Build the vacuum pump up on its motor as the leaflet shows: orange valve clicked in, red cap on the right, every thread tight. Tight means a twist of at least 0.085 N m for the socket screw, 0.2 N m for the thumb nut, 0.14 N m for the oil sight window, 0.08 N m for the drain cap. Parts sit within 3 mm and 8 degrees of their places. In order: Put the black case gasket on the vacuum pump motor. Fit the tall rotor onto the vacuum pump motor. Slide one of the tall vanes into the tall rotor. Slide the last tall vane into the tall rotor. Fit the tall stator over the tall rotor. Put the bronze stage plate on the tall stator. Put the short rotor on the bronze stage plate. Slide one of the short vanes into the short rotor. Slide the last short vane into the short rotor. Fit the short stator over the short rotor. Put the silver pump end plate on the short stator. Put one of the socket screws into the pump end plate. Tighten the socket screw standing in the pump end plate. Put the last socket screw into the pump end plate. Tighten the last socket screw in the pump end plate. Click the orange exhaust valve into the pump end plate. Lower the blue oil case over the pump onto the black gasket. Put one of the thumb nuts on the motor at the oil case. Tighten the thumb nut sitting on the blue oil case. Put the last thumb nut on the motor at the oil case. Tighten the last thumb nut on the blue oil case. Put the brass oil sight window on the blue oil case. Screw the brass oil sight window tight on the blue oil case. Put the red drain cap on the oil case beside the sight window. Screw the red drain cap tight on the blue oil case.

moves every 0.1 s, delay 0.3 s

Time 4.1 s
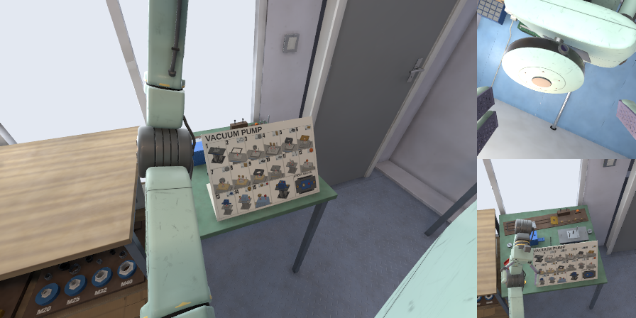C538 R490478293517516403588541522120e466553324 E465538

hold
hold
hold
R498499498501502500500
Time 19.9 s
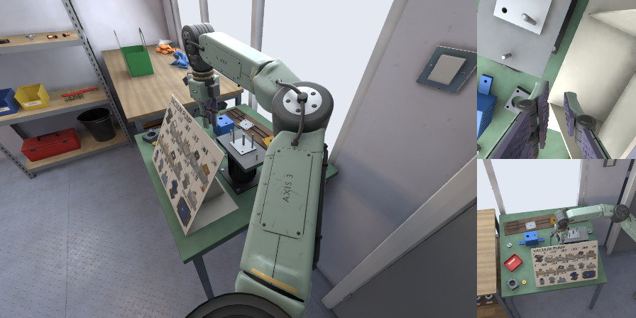C542 R474587396500600499441500419016e527542324 E500542

B505498501
B513493502
B522488503
B531483505
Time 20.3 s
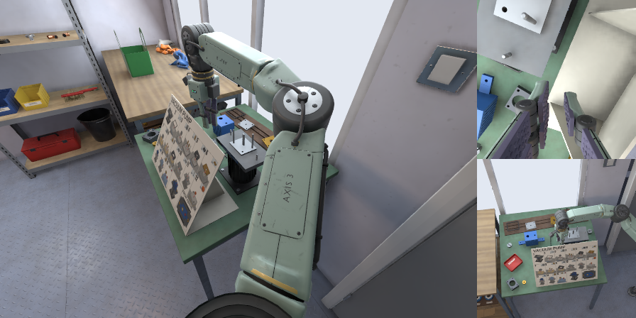C542 R475587396500600500441500419016e527542324 E500542

B539479506
B547475507
B552472508
B558469509
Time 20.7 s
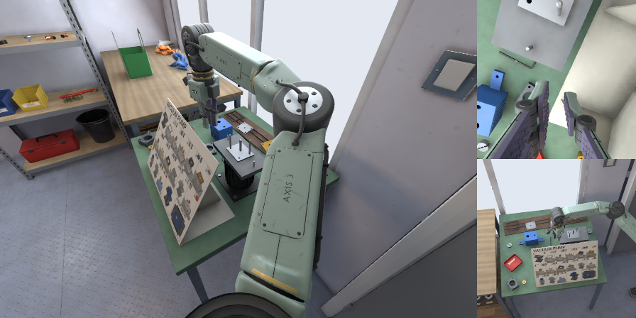C542 R475587396500600500441500419016e527542322 E500542

B560468509
B562467509
B562466510
B560467510
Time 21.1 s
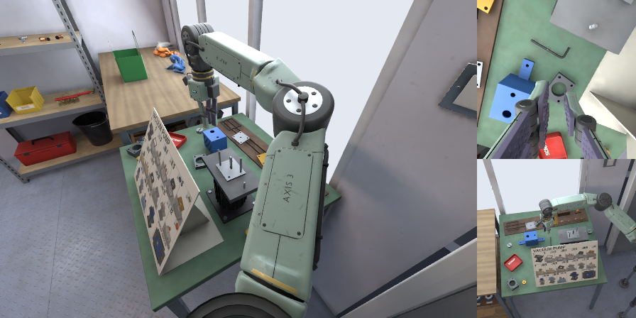C542 R475587396500600500441500419016e526542321 E500542

B558468509
B556470509
B549474508
B543477507
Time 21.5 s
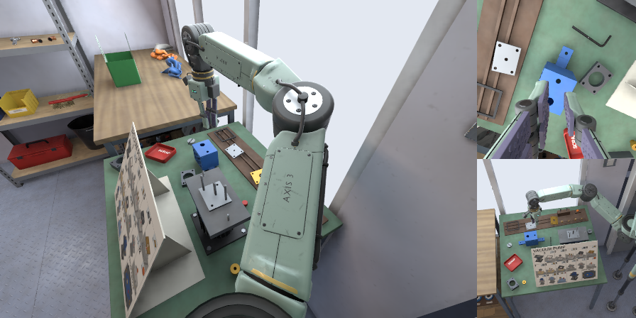C542 R475587396500600500441500419016e526542321 E500542

B535481505
B528485504
B519490503
B509495502
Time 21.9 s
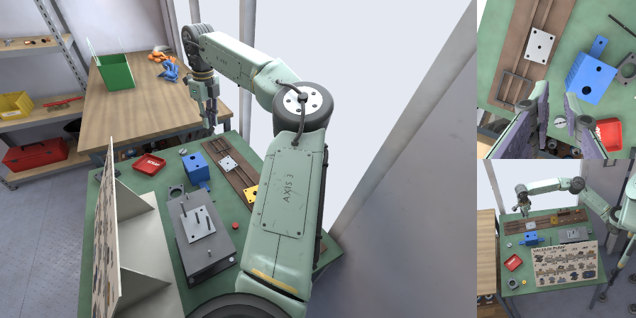C542 R475587396500600500441500419016e526542322 E500542

hold
hold
hold
hold
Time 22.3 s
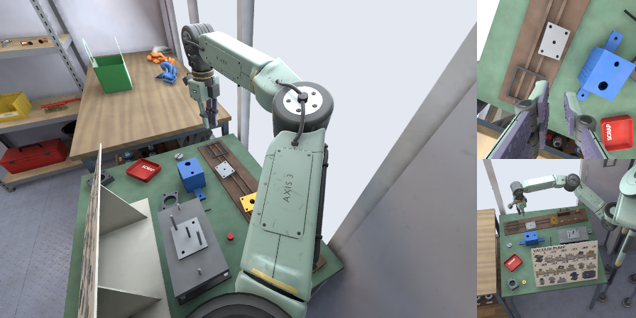C542 R475587395500600500441500419016e527542324 E500542

hold
hold
R498512506500504500500
R496525514500508500500
R493538521500512500500
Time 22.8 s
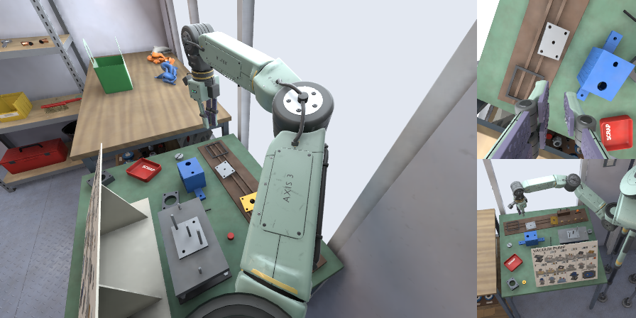C542 R475587396500600500441500419016e527542324 E500542

R492545524500515500500
R491548526501516500500
R492549526501516500500
R492547524501515500500
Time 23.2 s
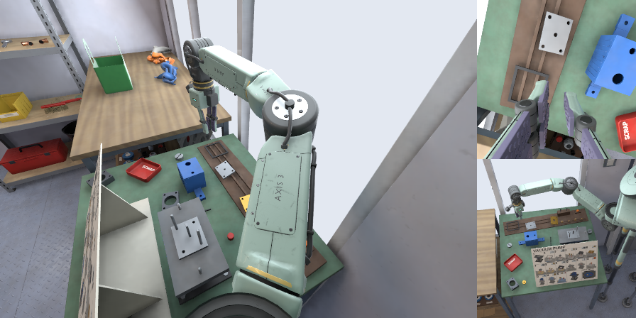C542 R473598402500600499431500427016e524547327 E500542

R493544521501513500500
R495537514501509500500
R498529507
R501518502
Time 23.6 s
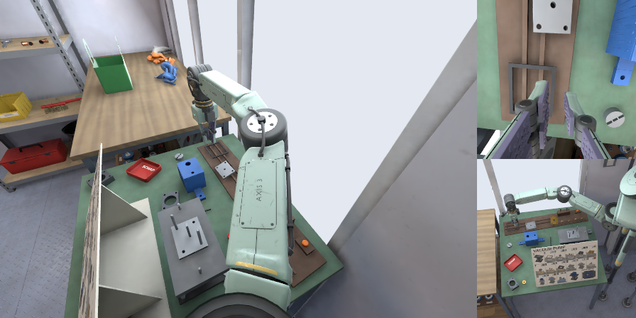C542 R469618412500600499417500444016e514558332 E500542

hold
R500500500
hold
R500501500
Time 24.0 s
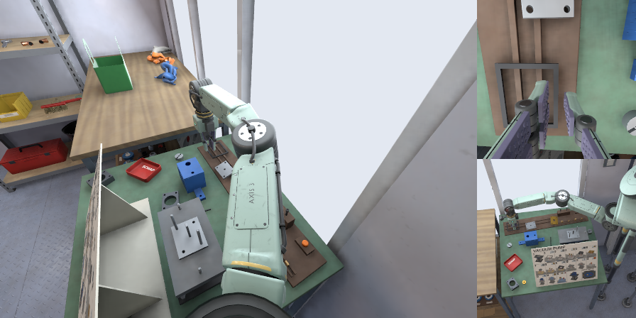C542 R468628414500600500414500449016e510566334 E500542

R500508500
R501516500500501500500
R501519500
R500515500
R500509500
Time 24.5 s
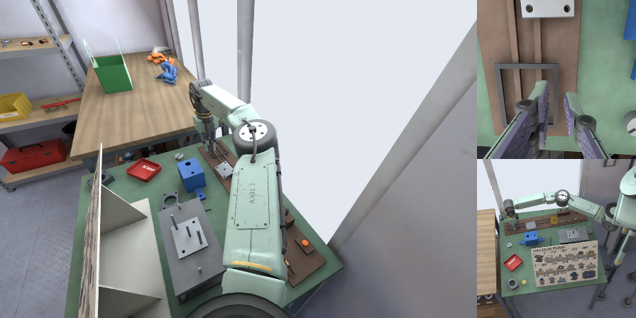C542 R468629414500600500414500449016e511566334 E500542

hold
hold
R500500500500500500483
hold
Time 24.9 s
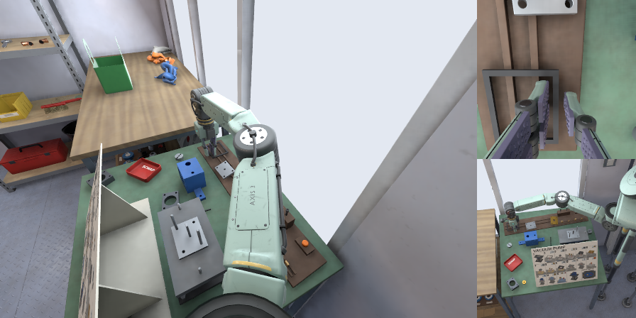C542 R469636414500600500414500450016e511569335 E500542

hold
R500500500
hold
hold
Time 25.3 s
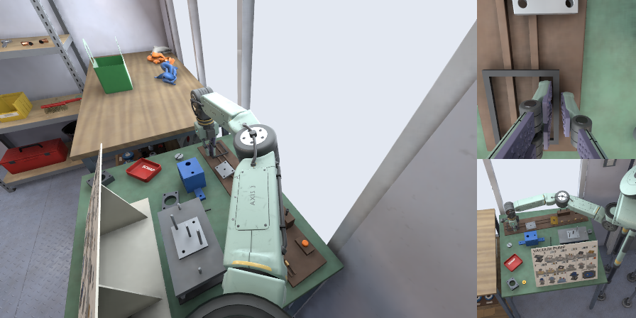C542 R469636414500600500414500450006e511569334 E500542

hold
hold
hold
hold
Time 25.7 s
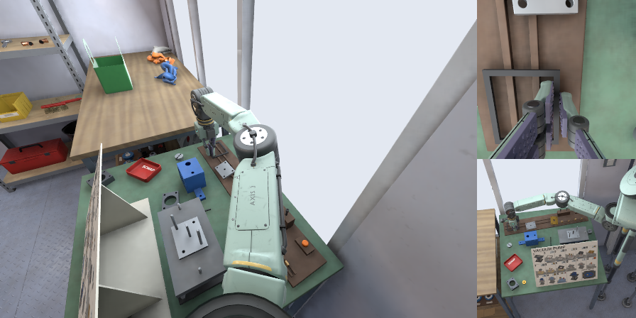C542 R469636414500600500414500450005e511569334 E500542

R500487500
R502473499
R508460496
R514456493
R518451492
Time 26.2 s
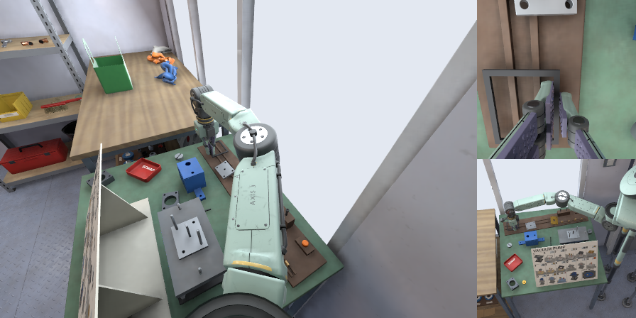C542 R469632414500600500414500450005e511568334 E500542

R520451491
R520451491499499500500
R520451490
R519452491
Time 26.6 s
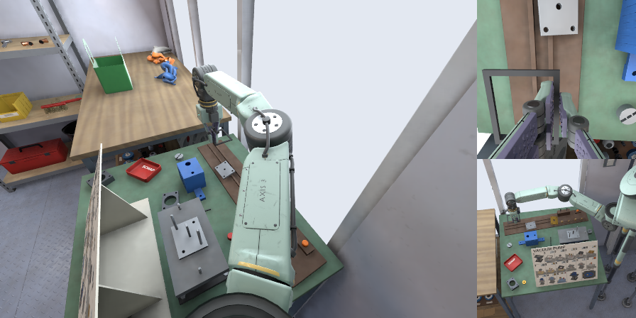C542 R475614412500600501414500450005e516559332 E500542

R520452491
R519453491
R519454491
R516461492
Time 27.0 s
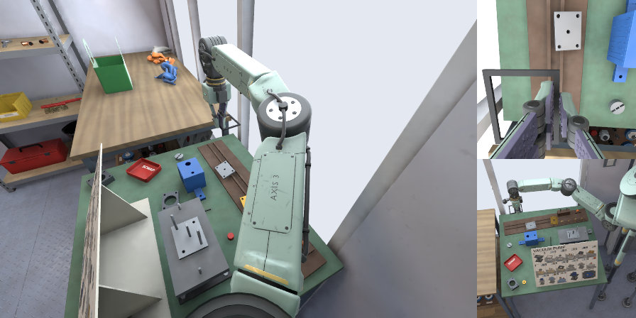C542 R483593408500600500414500449005e522548328 E500542

R512472495500499500500
R506485497
R502495499
hold
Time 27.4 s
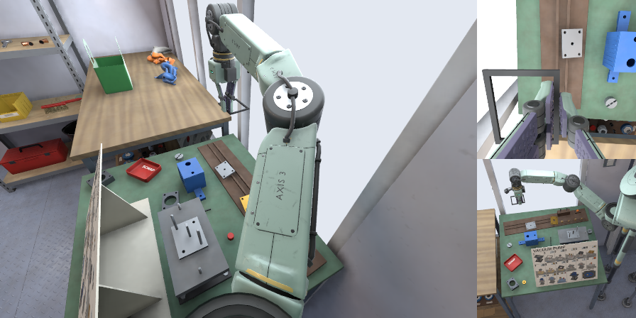C542 R490576404500600500414500449005e523540324 E500542

hold
B499501500
B495504499
B486511498
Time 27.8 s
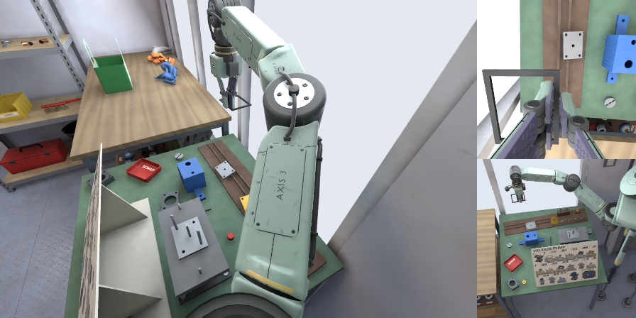C542 R491573404500600500415500448005e523538323 E500542

B476520496
B466528495
B460533494
B455537493
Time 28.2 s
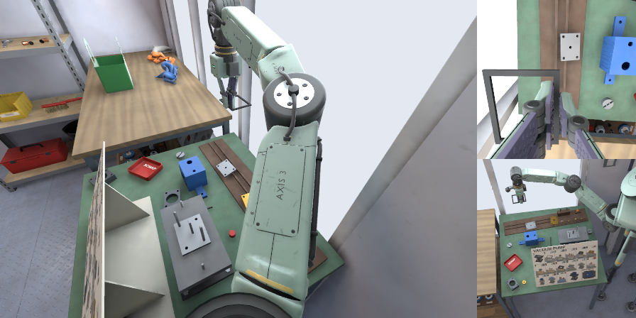C542 R491574404499600500414499448005e524538324 E500542

B452540492
B451541492
B453539493
B456536493
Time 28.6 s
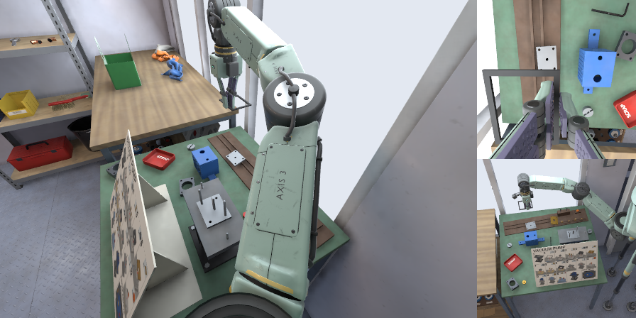C542 R491573404500600500414500448005e525538326 E500542

B462531494
B469525495
B478518497
B488510498
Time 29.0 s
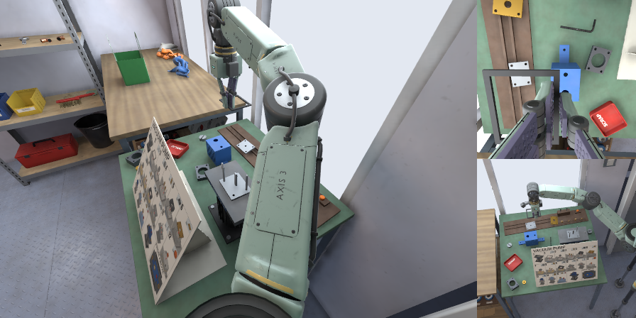C542 R491573404500600500415500448005e525538326 E500542

B497505499
B501506499
B502511499
B501519498
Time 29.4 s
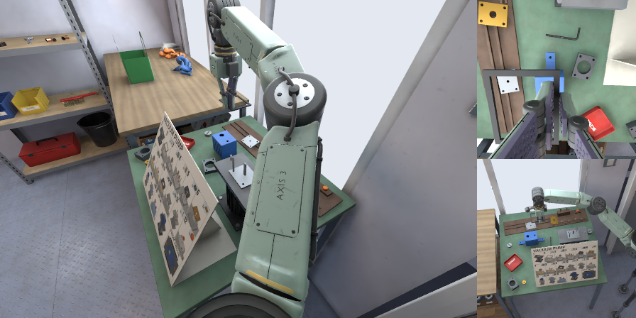C542 R491573404500600500415500448005e524538324 E500542

B502526497
B502531496
B503536496
B503539495
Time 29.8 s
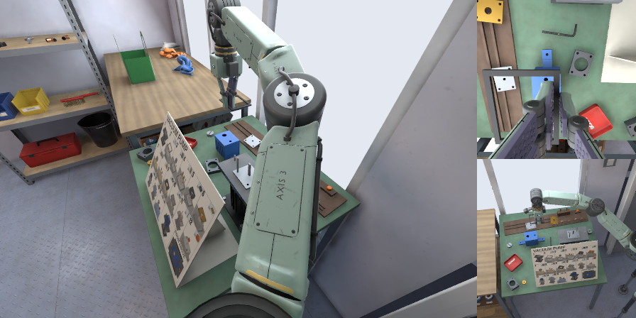C542 R491573404499600500414500448005e524538323 E500542

B504541495
B504542495
B504543495
B504542495
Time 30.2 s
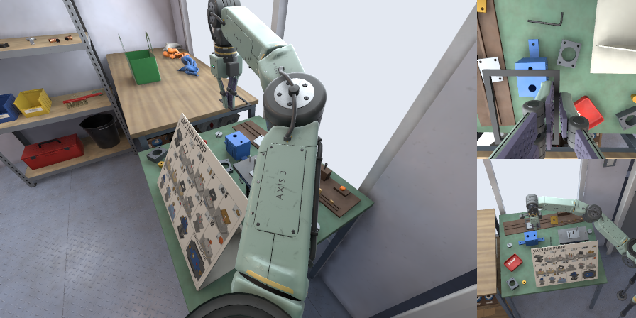C542 R491573404500600500414500448005e525538323 E500542

B504540495
B503537496
B503533496
B503528496
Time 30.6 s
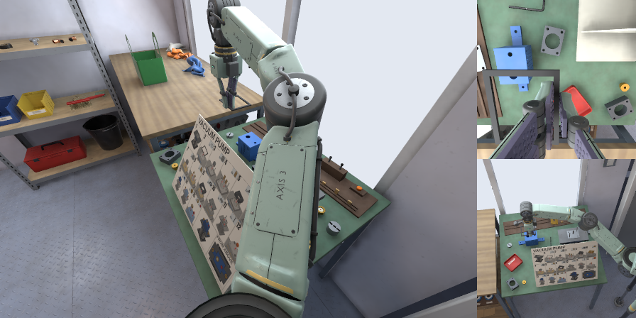C542 R491573404500600500414500448005e525538323 E500542

B502523497
B501517498
B501510499
hold
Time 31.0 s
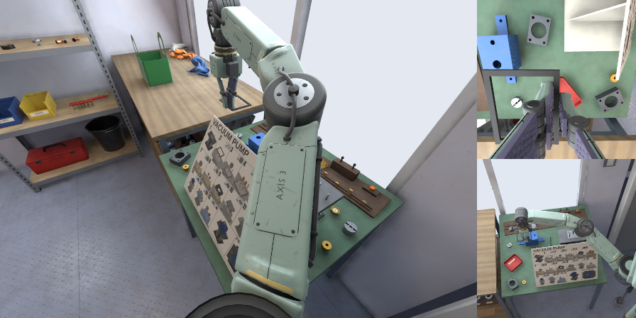C542 R491573404500600500415500448005e524538323 E500542

hold
hold
hold
hold
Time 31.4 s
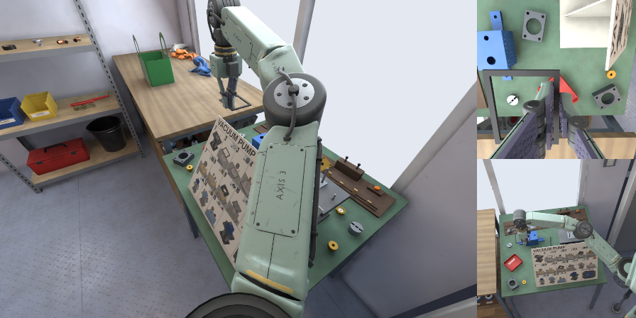C542 R491573404500600500414500448005e523538323 E500542

hold
R502500498
R509500489
R519500478
R528499467
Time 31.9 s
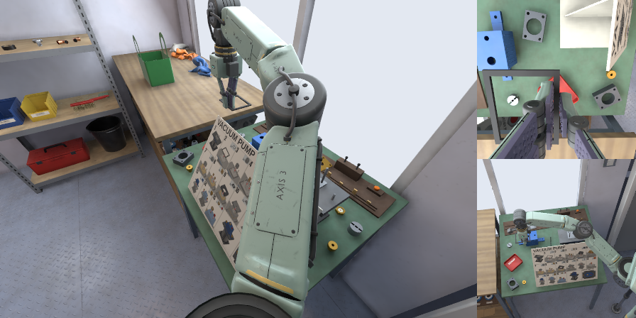C542 R491573404500600500414500448005e523538323 E500542

R533499461
R535500458
R536500457e548503467
R537500456e546508466
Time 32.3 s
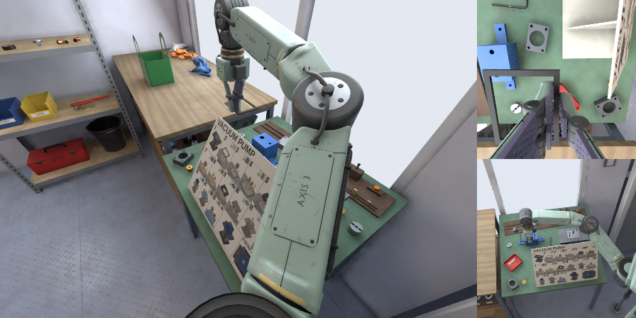C542 R498573396500600501414501448005e536536317 E500542

R538500456499499500500
R537500457
R536499457
R536500457
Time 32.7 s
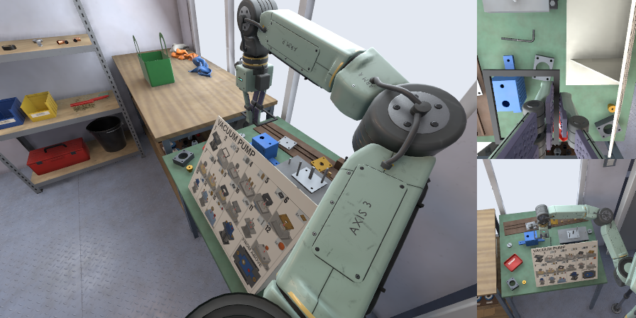C542 R512574378500600502414501448005e557536302 E500542

R536501457
R534504459
R532508462
R525510471498499500500
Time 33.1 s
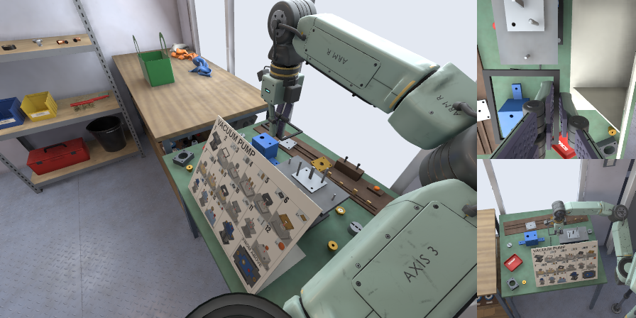C542 R527573360500600502415501447005e571536284 E500542

R518511480
R513513486
R511515488
R509520489e505504482
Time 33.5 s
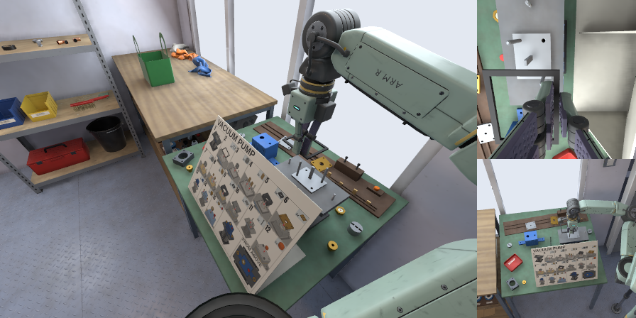C542 R540576345500600501415500447005e579540267 E500542

R508525490e505505483
R505527494
R503529497
R501528500
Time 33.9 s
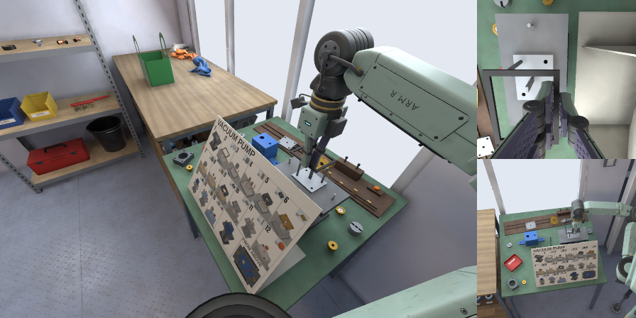C542 R545583340500600500415500447005e582542260 E500542

R500524500
R499515500
hold
hold
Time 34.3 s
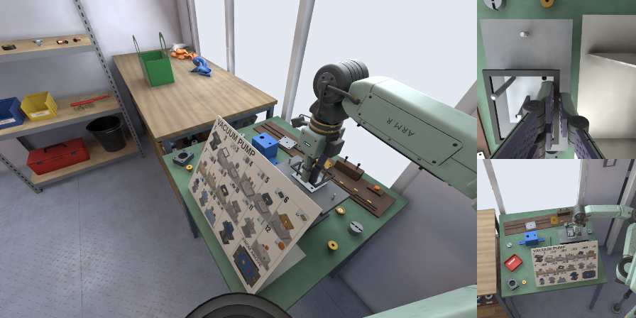C542 R546594338500600500415500447005e584547258 E500542

hold
hold
R501501500499500502500
R501502501498500504500
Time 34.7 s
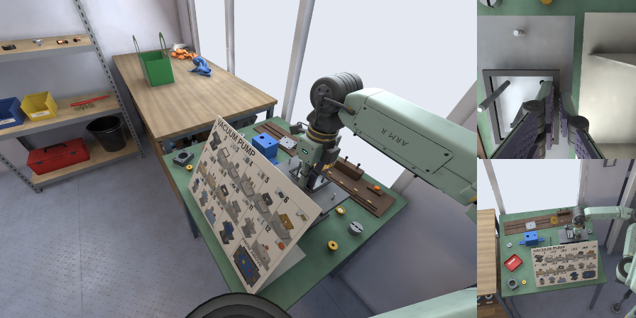C542 R546598338500600500415500447005e585549258 E500542

R501503501498500504500
R500504500498500502500
R499505500
R500505500
R500503500
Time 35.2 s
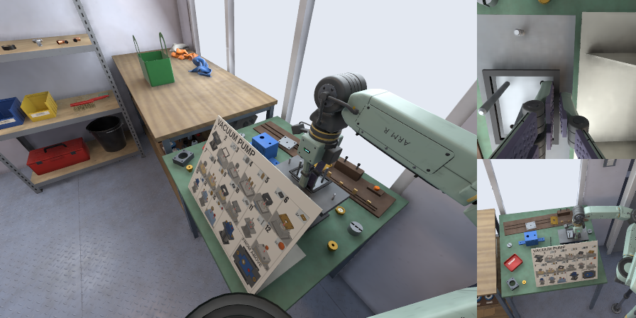C542 R546599339496600498416495447005e585550258 E500542

hold
hold
R500500500500500500510
R500500500500499500507
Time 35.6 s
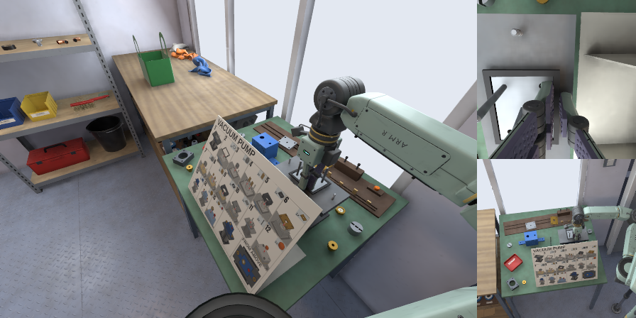C542 R546600338495600497416494447005e586551258 E500542

hold
R500501500500500500500
hold
hold
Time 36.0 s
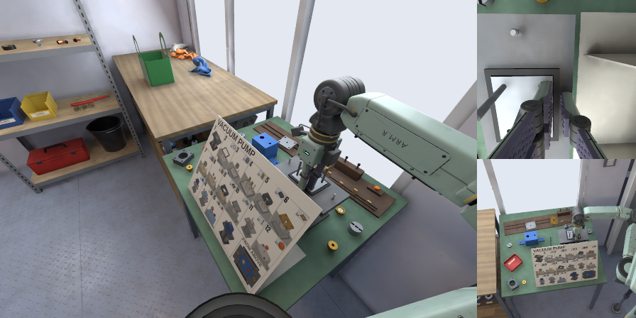C542 R546600338495600497416494446011e586551258 E500542

R500486500
R500472500
R500461500
R501462500
R507470499
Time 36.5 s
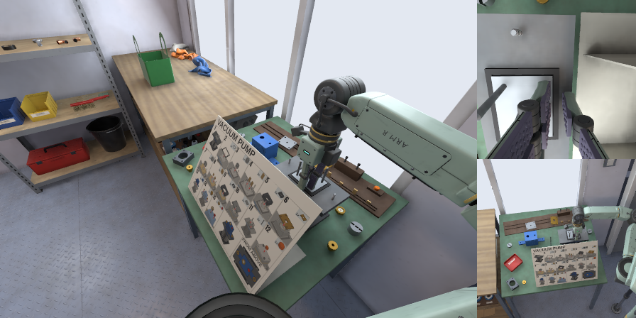C542 R546599338495600497416494446013e585550258 E500542

R512483497500500500540
R516493495500500501540
R518498495499500500540
R527500492499500500540
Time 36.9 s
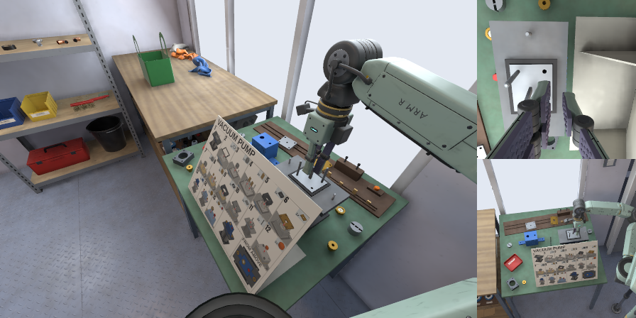C542 R547584338496600497416495446013e583544259 E500542

R539500489500499500535
R548501486
R552503485e504507477
R551513486500499499500e500498476
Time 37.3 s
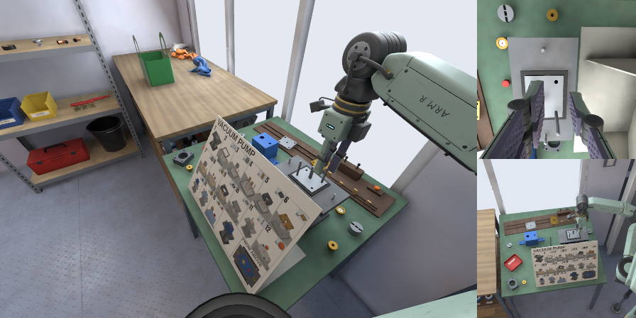C542 R555582336495600496416494446031e584545255 E500542

R547524487e500501477
R536537490501499498500
R525547493502499497500
R516553496
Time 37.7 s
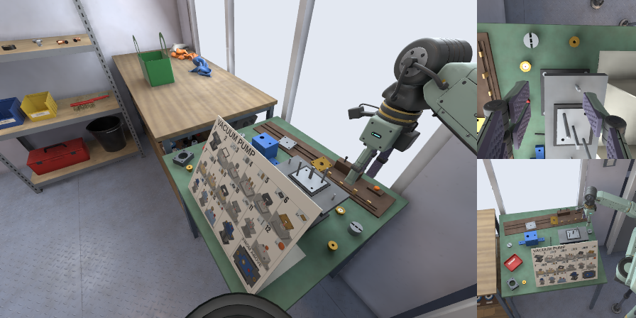C542 R576584330495600497417494445058e585547245 E500542

R511555497501499498500
R508553498501499498500
R507547498502499498500
R505538498
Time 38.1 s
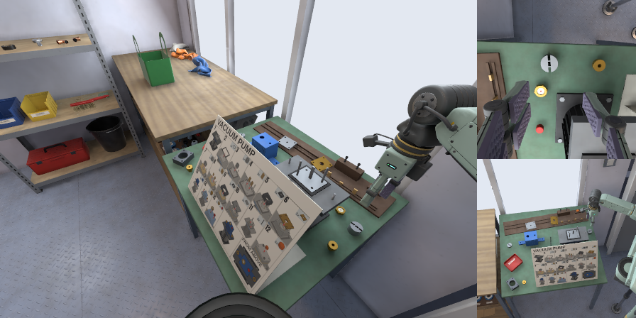C542 R588602327497600498417497444058e588555238 E500542

R502531499501499499500
R500517500
hold
hold
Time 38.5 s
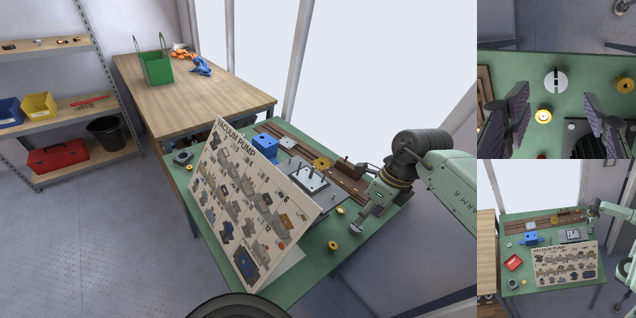C542 R591622326499600500418499443058e589565235 E500542

hold
hold
R500508500500499500500
R500516500500498500500
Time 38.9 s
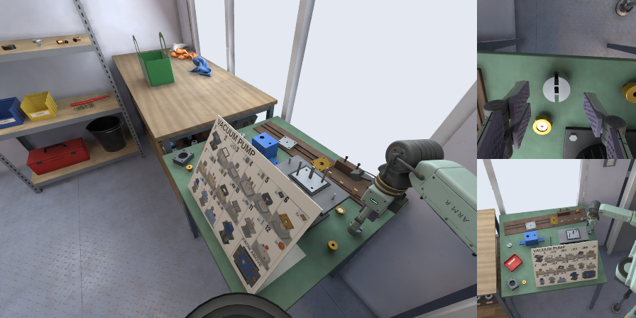C542 R591626326500600500418500442058e589567235 E500542

R499519500
R499517500500499500500
R500515500
R500514500
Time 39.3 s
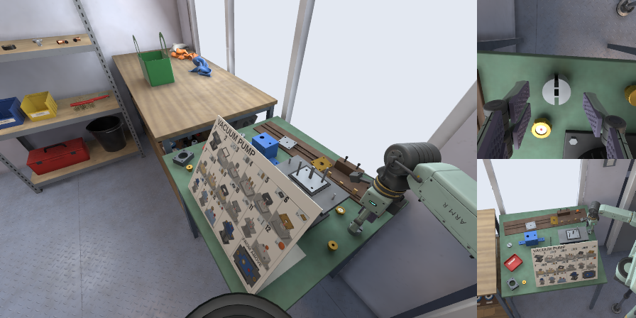C542 R591629326500600500419500441058e590568235 E500542

R500509500
R500503500
hold
R500500500500500500460
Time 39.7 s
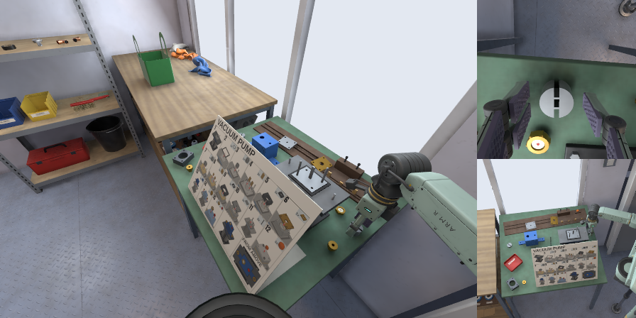C542 R591636326500600500420500441058e590572235 E500542

R500500500500500500460
R500500500500500500460
R500500500500500500460
R500500500500500500460
R500500500500500500463
